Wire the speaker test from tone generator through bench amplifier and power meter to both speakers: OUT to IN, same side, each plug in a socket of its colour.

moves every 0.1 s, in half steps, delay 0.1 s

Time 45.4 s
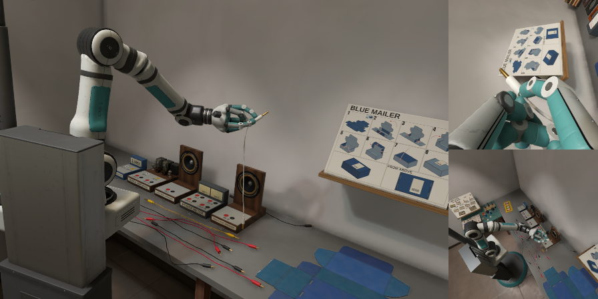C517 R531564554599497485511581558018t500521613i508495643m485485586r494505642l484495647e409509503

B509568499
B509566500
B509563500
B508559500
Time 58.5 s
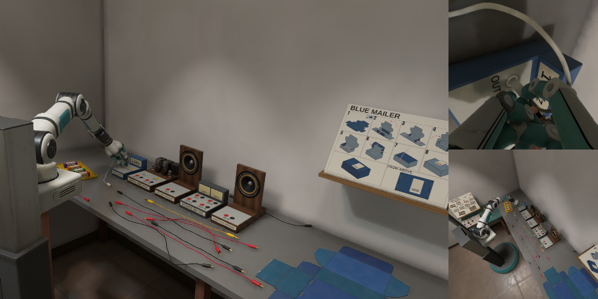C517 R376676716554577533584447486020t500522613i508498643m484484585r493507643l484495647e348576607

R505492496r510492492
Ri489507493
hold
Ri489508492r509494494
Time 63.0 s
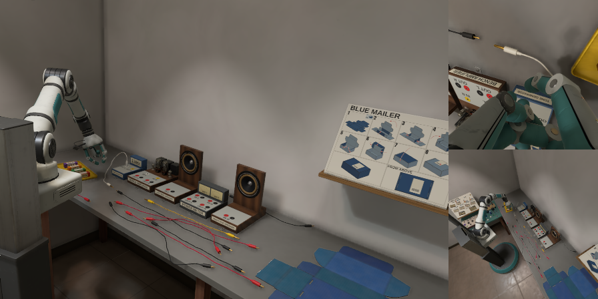C517 R353665676540592493493511599025t500522612i516495646m484483585r490513647l484495647e341551596

R504522491477470498500
R505528493477470498500
R503528495477470498500
R503528495478472497500
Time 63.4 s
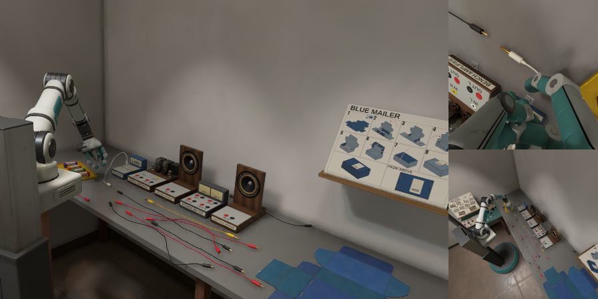C517 R354670674543589486471529591025t500522612i516495646m484483585r490513647l484495647e340556599

R502522497482478497500
R502516497488484499500
R502506497494492501500
hold
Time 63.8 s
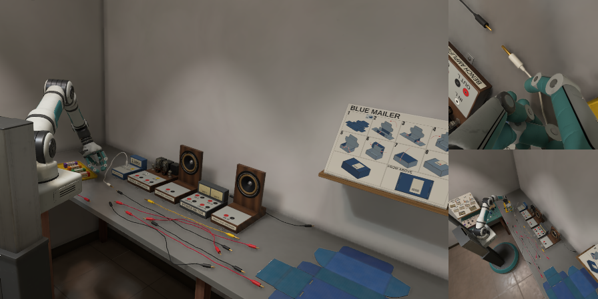C517 R354676673548586481456541580025t500522612i516495646m484483585r490513647l484495647e339563602

hold
hold
R507504497500500497500
R512512494497500493500
R521526488497500488500
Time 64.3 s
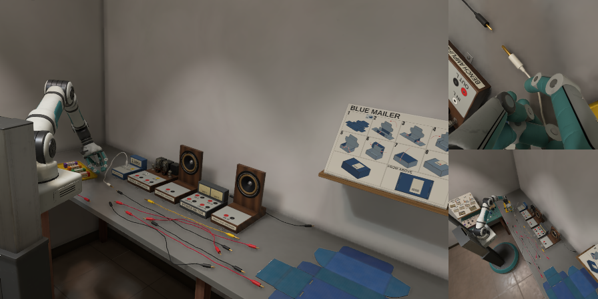C517 R355676673549585481457543579025t500522612i516495646m484483585r490513647l484495647e339565603

R528536485496502485500
R530538485496502485500
R529538487495502487500
R524536487497500490500
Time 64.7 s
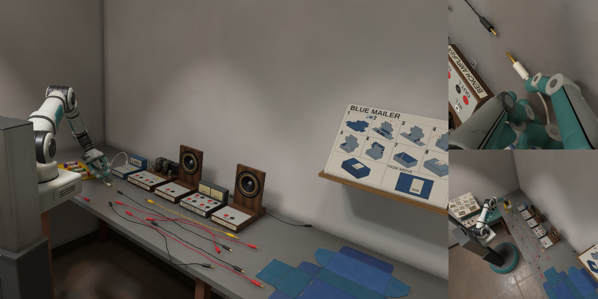C517 R361684671557579478462549578025t500522612i516495646m484483585r490513647l484495647e339573605

R516530492497500493500
R509522494
R506520495
R504512498501500498500
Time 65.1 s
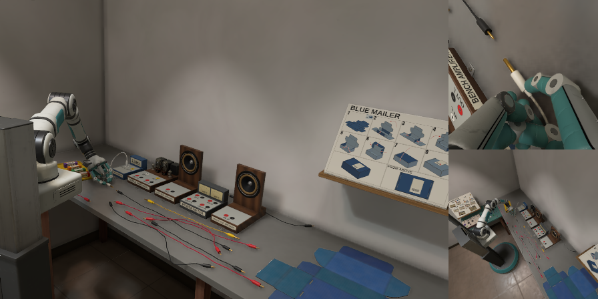C517 R364690669560576476465553577025t500522612i516495646m484483585r490513647l484495647e339577607

R504508498i501501501
R503508495i502502502r501504502
R503506495i504504503r502507503
Ri506506503r502510504
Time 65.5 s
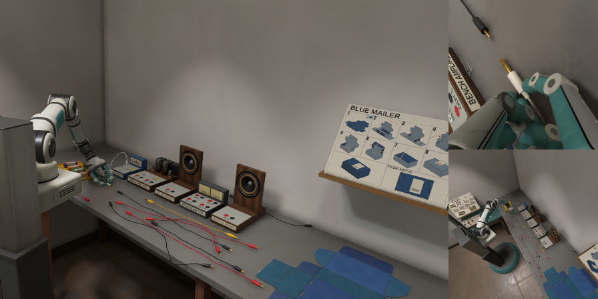C517 R364691670561576476465553578023t500522612i513493645m484483585r490510645l484495647e339579607

Ri510508504r503513504
Ri512507504r503515504
R503508495
R505510496
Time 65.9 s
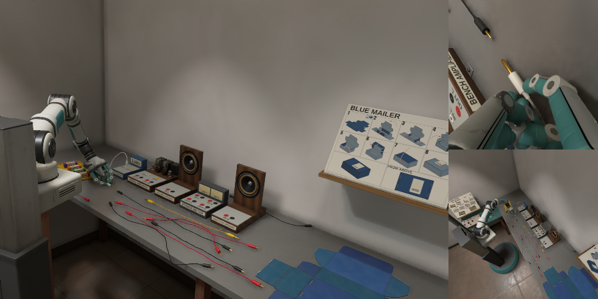C517 R364691669561575476465553578024t500522612i513495646m484483584r491511646l484495647e339579607

hold
R503510495i502499500r498501500
Ri504499500r497502501
Ri505499500r496503501
Ri493504498r505495499
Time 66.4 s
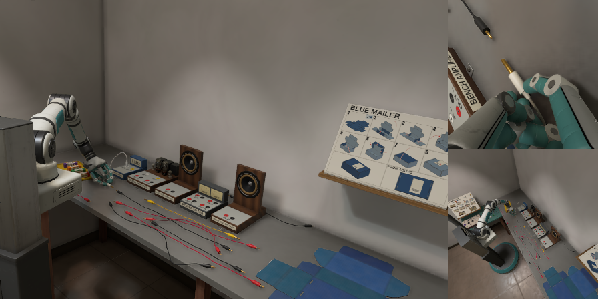C517 R364691669561576476465553577023t500522612i513493645m484483585r490510645l484495647e339579607

Ri488507492r510490492
Rr510491492
Ri495504496r506496495
Rr505498497
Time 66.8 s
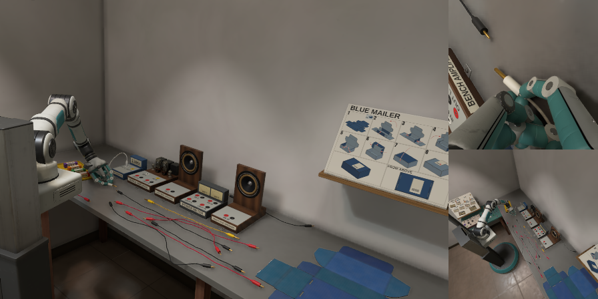C517 R365692669561576476465553577020t500522612i508496642m484483584r493505642l484495647e339579607

Rl501501499
Rl502501499
hold
Rl501500500
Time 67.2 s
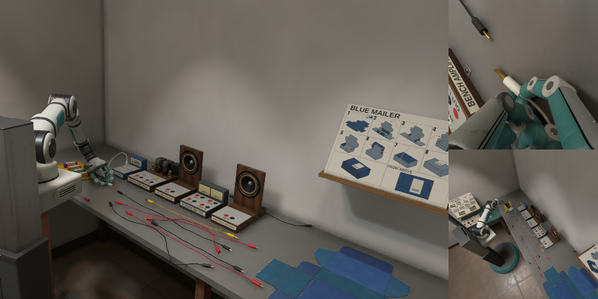C517 R365692669561576476465553577020t500522612i508496642m484483585r493506642l484495647e339579607

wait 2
Ri489505492r509491491
hold
Ri489506492l502500499
hold
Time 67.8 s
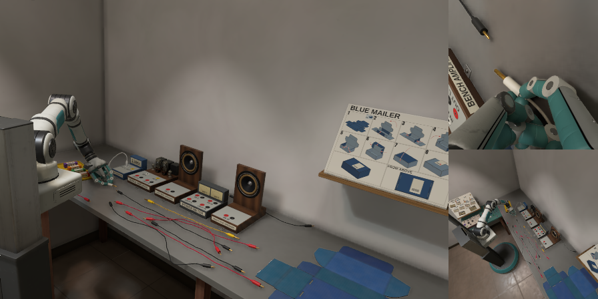C517 R365692669561576476465553577020t500522611i508496642m484483585r494505642l484495647e339579607

Rr509493493
Rl503500498
hold
hold
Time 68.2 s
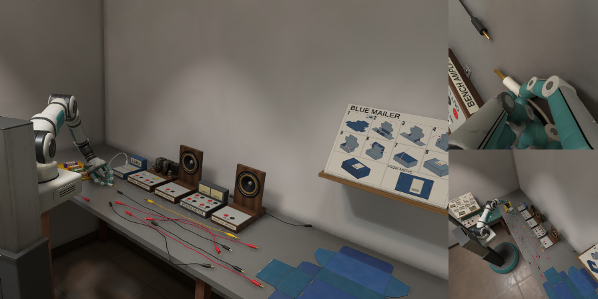C517 R365692669561576476465553577020t500522612i508496642m484483585r494505642l484495647e339579607

hold
R502490497502500501500
R502478497502502504500
R504460498501504508500
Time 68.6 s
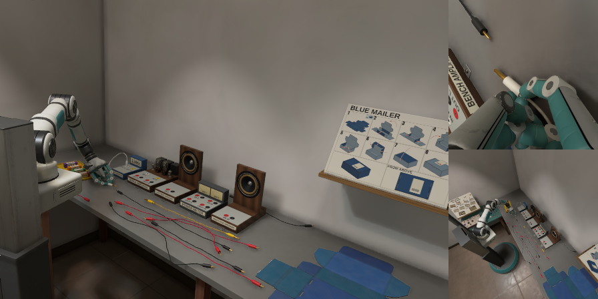C517 R365692669561576476465552578020t500522612i508496642m484483584r494505642l484495646e339578607

R507446497502506514500
R510438497504508522500
R512440497503510530500
R515444496504514535500
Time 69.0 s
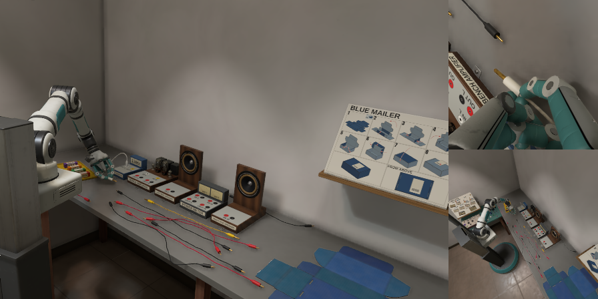C517 R366680669549584475462546581020t500522612i508496642m484483584r494505642l485495646e345563603

R515450496506514536500
R515452496506514536500
R517454497509512536500
R520456497510514534500
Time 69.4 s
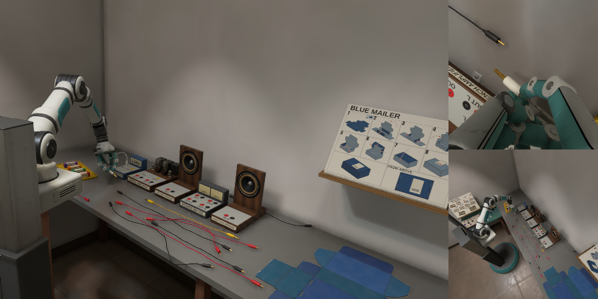C517 R368671668525593475461533586020t500522612i508496642m484483584r494505642l485495646e352555599

R523458499513514534500
R526464501516514533500
R528466503516514533500
R531468505517516532500
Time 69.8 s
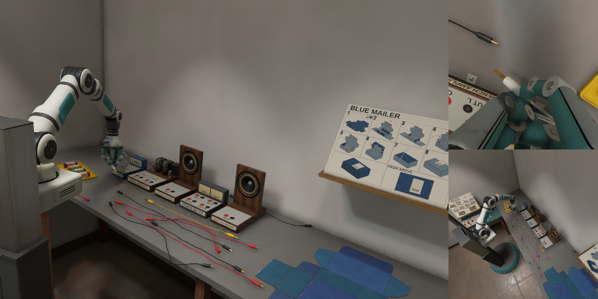C517 R372663669499599483463515592020t500522611i508496642m484483584r494505642l485495646e362546593

R533472506519516528500
R536474508522516528500
R539476511522518528500
R542480513524518525500
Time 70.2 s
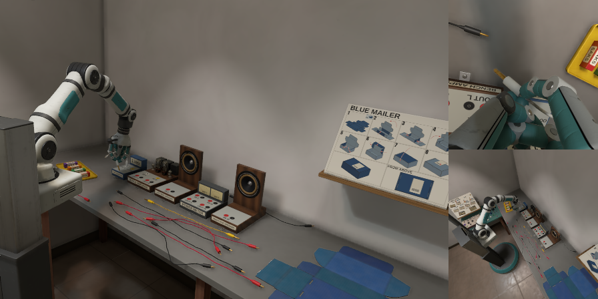C517 R379656672473596501475492597020t500522612i508496642m484483584r494505642l485495646e373541587

R544482514525518523500
R546484515526520521500
R549484518526522519500
R550484519527522517500
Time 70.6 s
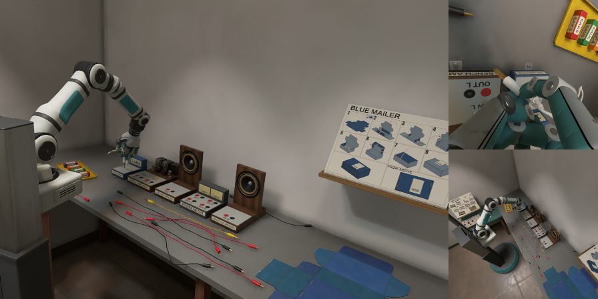C517 R388653676460588524492471595020t500522611i508496642m484483584r494505642l485495646e381540583

R549484520528522515500
R549486520529524511500
R551486522529524508500
R551484524529526508500
